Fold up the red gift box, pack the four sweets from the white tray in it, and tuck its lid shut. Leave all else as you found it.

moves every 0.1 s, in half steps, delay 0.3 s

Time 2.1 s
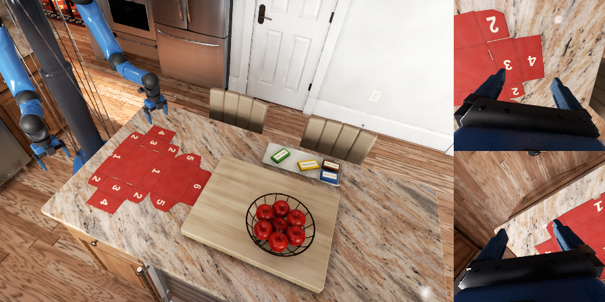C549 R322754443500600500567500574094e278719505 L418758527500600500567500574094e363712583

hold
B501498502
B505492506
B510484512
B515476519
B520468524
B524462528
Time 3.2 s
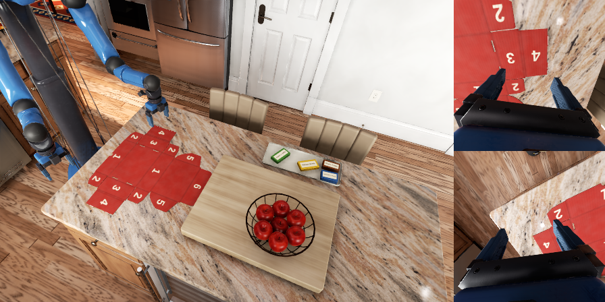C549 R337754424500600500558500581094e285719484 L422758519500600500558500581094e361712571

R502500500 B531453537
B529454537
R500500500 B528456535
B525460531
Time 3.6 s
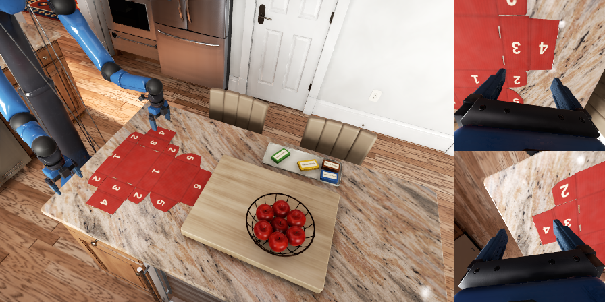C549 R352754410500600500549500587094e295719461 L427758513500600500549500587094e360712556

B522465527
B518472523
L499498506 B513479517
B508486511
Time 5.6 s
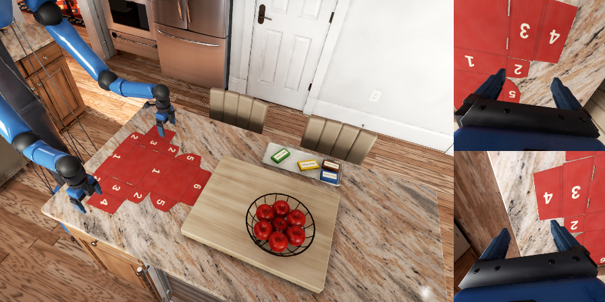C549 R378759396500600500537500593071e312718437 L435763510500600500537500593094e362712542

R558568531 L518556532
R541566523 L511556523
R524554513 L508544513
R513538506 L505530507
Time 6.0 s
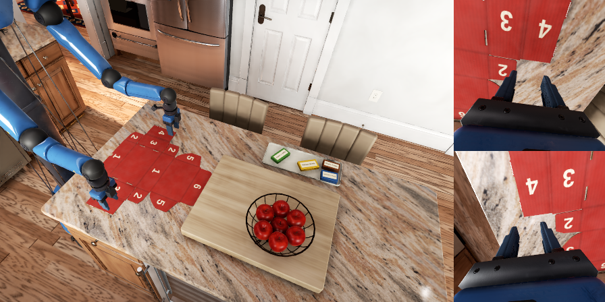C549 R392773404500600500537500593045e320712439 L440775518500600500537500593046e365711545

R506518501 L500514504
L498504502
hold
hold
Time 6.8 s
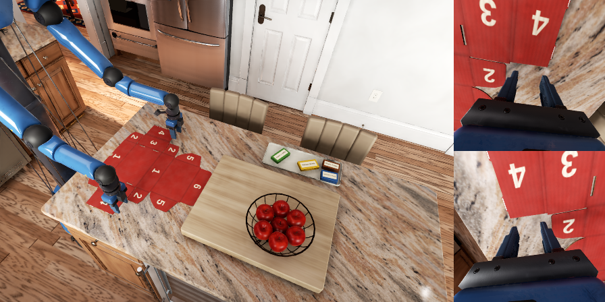C549 R396784406500600500537500593045e325709439 L442784521501600500537500593046e367709545

R484512504 L485512506
R473504509 L473504509
R464504515 L465504514500500502500
R462504515 L462504515
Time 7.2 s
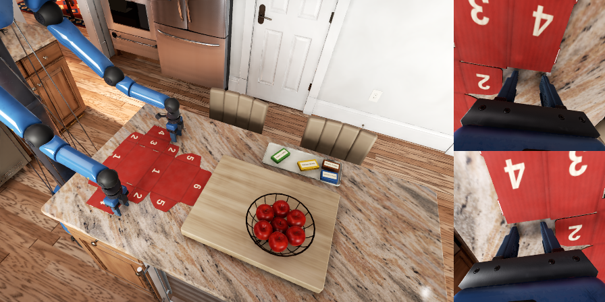C549 R395789406500600499537501593045e325708439 L441788521501600500537500593046e367709545

R462504515 L460504515
R462504515 L462504515
R464504515 L464504515
R467500514 L467502512
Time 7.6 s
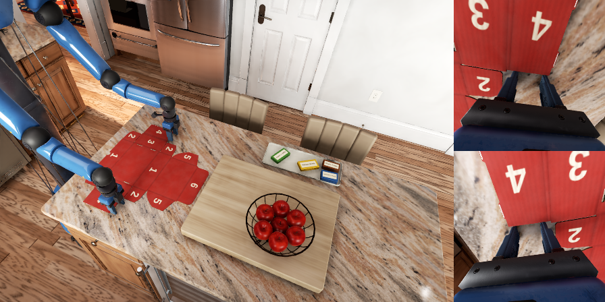C549 R389789408500600499537500593045e317716442 L434788523501600500537500593046e358717548

R483484510 L480486504
R505468511502498500500 L495470489498500502500
R530468535508498497500 L498466454492500503500
R546478559512500497500 L493478426491500505500
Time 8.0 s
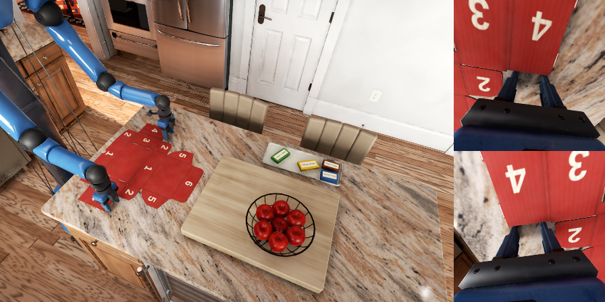C549 R383787411500600500537501593045e311721445 L428787525500600500537500593046e352721550

R544488559510500497500 L491488427491500505500
R534492544508500497500 L493492444493500505500
R517496526 L496494470
L497496492498500500500
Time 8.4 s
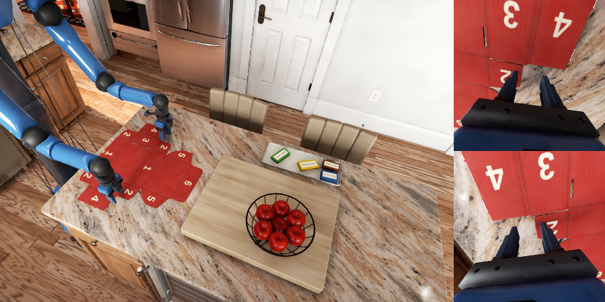C549 R392782422502600506536493593045e315718447 L427782511497600493537508593046e354719546

hold
hold
hold
hold
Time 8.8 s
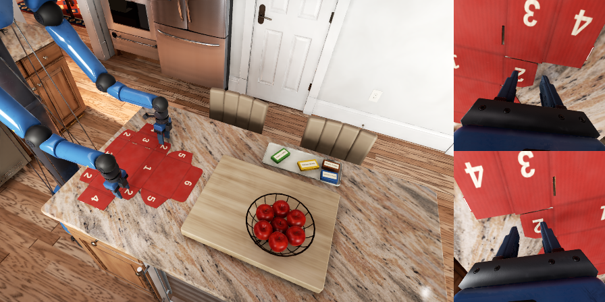C549 R393782424503600508537492593045e317718447 L427781509497600492537509593046e355718545

R500518500 L500520496
R502536500 L499538494
R502534502 L499534494
R503522506 L499522494
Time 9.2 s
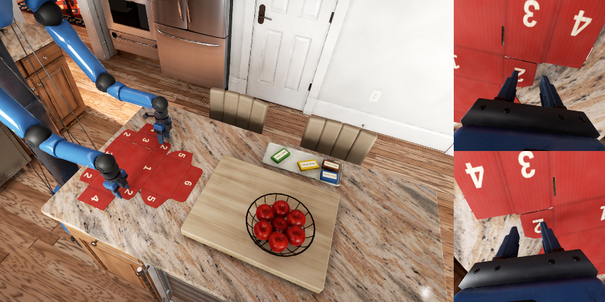C549 R393785424503600508537492593045e317717447 L427785508496600492537509593046e355718545

R503510510 L497510490
R504506514 L494508487
R505504511502500500500 L494506487
R505502507
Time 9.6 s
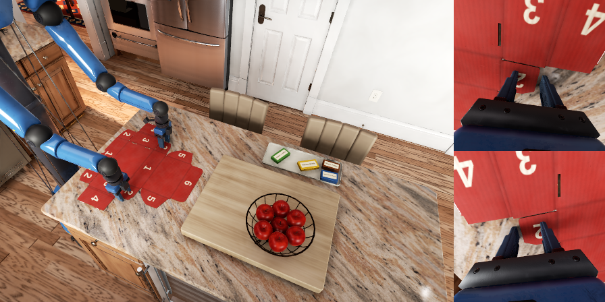C549 R394788425503600507537492593045e318717447 L426788507497600492537508593046e356717543

R503498506 L497500492
R502492504 L497494492
R503484506 L497486492
R501478508 L495478493
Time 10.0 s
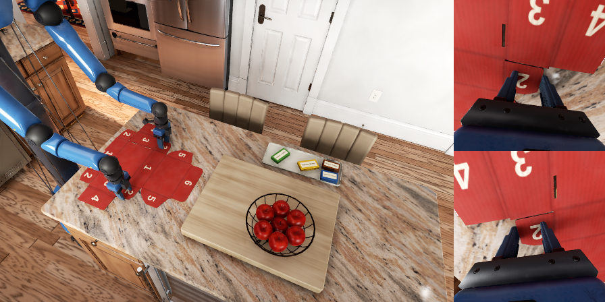C549 R394788426503600507537492593046e318717448 L426788506497600493537508593047e356717543

R501472510 L493472491
R504468514 L493470489
R506468517 L492468483
R506470519 L491468479
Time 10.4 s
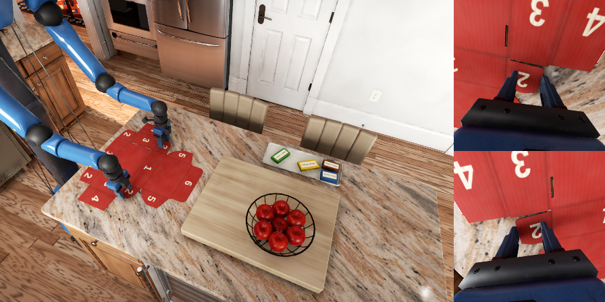C549 R395784427503600507537492593046e318717448 L426784505497600493537508593047e355717543

R509472523 L491472477
R509474527504500498500 L489474473496500500500
R515472536511500495500 L485472464488500503500
R518472546519500494500 L480472454481500508500
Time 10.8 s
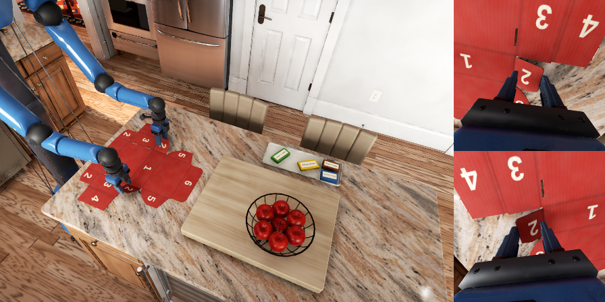C549 R396776430503600507537493593046e318717449 L425777502497600493537508593046e355717542

R521478554525500491500 L477478446475500511500
R523488558527500491500 L477490442473500511500
R523502558527500491500 L477504442473500511500
R521516554525500491500 L477518444477500511500
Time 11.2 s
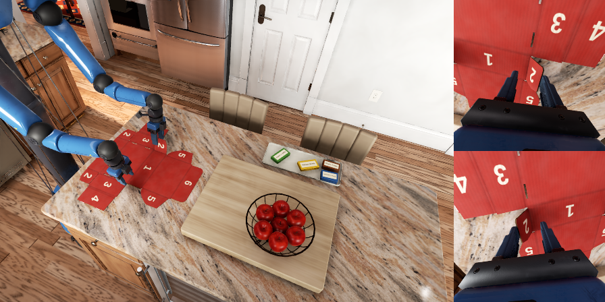C549 R399769438508598518536481591045e319717450 L421769494494598482536519591046e355717541

R518534548517500494500 L480536452485502508500
R515550538510500499500 L483552462491502505500
R513554527 L490554471494500503500
R510546517 L496546482
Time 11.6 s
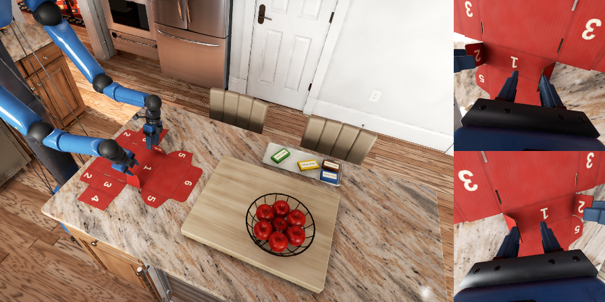C549 R403770450514594533535465587045e319717451 L416770482487594467534535587046e354717540

R501538510500500498500 L495538493
R499528506 L494530497
R498516502 L496516499
R500506500
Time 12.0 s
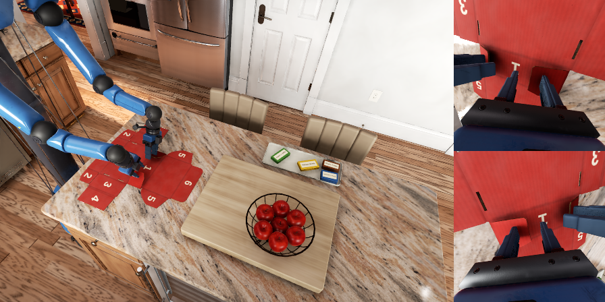C549 R406782454514593535534463586045e320716452 L415782478486593465534538586045e354716538

hold
hold
hold
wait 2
R502498498 L500500500
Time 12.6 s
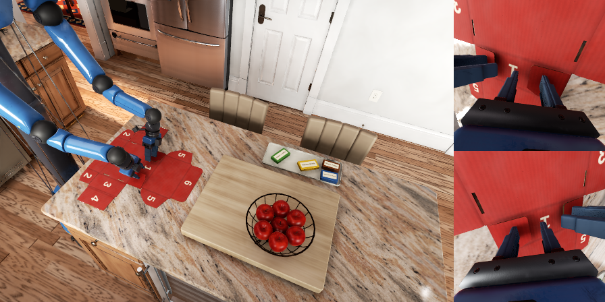C549 R405783455514593535534463586045e321716453 L415783478486593465534537586045e354716538

R499486494494500503500 L503488506506500499500
R496472486488500503500 L505472511512500497500
R489464475485500506500 L511462525515500492500
R483462464481500508500 L515462538519500492500
R480470452481500508500 L518472550519500494500
R476484449483500506500 L517484556517500494500
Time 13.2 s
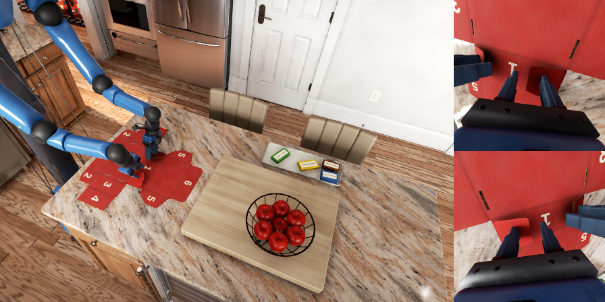C549 R404778451511595528535470589045e320717453 L416778480489595472535530589046e354717538

R466496470488500503500 L495496545512500497500
R453506498494500503500 L468504532506500497500
R429510511496500502500 L440510540504500498500
R407512513494500503500 L422514554506500497500
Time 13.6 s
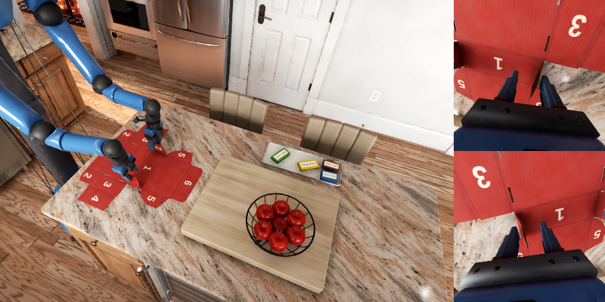C549 R399774442507599516536483592045e317719453 L418774491493598484536517592046e352718540

R394512503494500503500 L420512570506500497500
R388512492494500503500 L426512584506500499500
R387514484496500502500 L430512589506500499500
R389514481496500502500 L432514589
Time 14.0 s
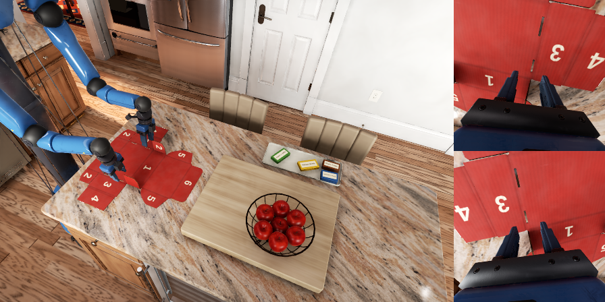C549 R380777444505599512537487592045e300728457 L403777503496599488536513592046e336728549

R396514493496500502500 L429514577504500500500
R404514506 L425514562
R425512513498500502500 L436512540
R449510514 L453510524
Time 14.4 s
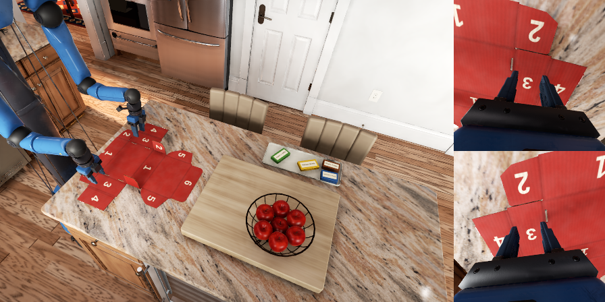C549 R355780441504600509537490592045e278734461 L388780522497600491536510593046e318734560

R477506509 L477506511
R496502502 L496502500
hold
hold
